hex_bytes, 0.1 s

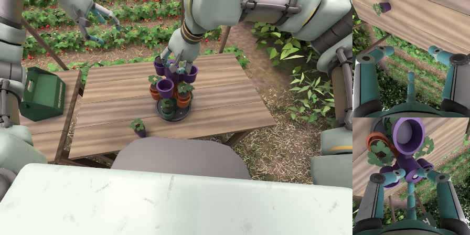R -4 317 403, -28 89 36, -55 -45 70, 31, tips 0 -23 147, 20 11 147, -21 11 147. L -264 264 535, 29 87 41, -50 50 -71, 81, tips 0 49 146, 42 -24 146, -42 -24 147. Base. Camera 613, 0 87 50, 100 0 0

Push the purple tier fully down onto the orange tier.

7FC7DD77080080080095180079A80087284F7F37988417F37FC7FF8048008008006CD800800800800800800800800800800800800
